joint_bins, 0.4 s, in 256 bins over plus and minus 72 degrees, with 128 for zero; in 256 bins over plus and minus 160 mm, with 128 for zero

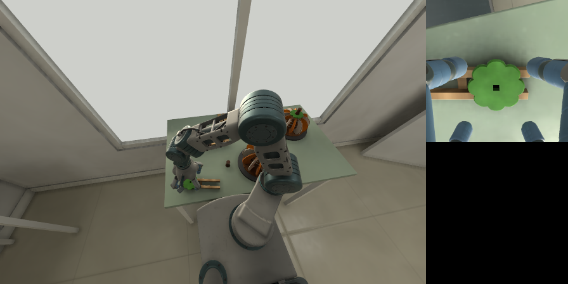R joints 46 -115 22 114 0 45 37, 302 214 62, 0 0 -100, 85 53 0, 96, tips 0 -58 158, 57 0 157, 0 57 158, -57 0 158. Torso joints 581. Base. Camera 13 150 724, 59 -11 -80, -18 -98 0

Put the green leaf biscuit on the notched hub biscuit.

128 128 132 129 128 123 128 151 128 130 128 126 128 128 128 126 128 130 128 128 128 128 128 128
